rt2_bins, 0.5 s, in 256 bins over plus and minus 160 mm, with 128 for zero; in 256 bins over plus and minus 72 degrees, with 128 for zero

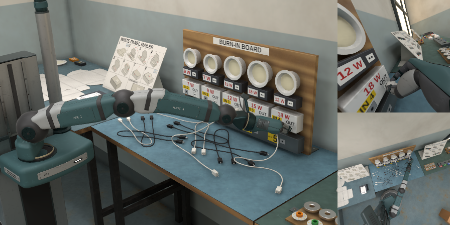R 685 655 113, 9 88 -47, 100 -8 5, 2, tips 16 36 124, 16 60 125, 6 45 63. Base. Camera 1457 -674 802, -67 64 -38, 71 70 -5

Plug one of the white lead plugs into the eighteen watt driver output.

0 128 135 124 128 128 129 255 128 128 128 128 128 128 128 128 128 128 128 128
